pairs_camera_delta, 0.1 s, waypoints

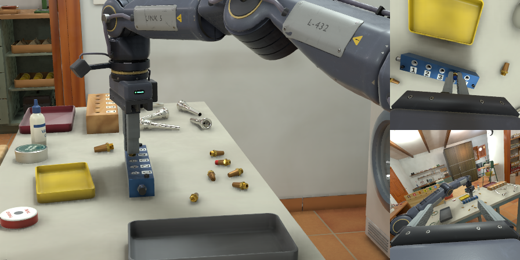R 473 -220 885, -99 6 11, 11 -3 99, 110. L -111 27 1142, 0 96 27, -36 -25 90, 9. Camera 353, -2 -97 -25

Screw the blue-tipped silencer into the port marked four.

R: position x=+0 y=+0 z=+0 | L: position x=+1 y=+0 z=+1 rotation rx=-0.2 ry=+38.6 rz=+10.7 grip=-9
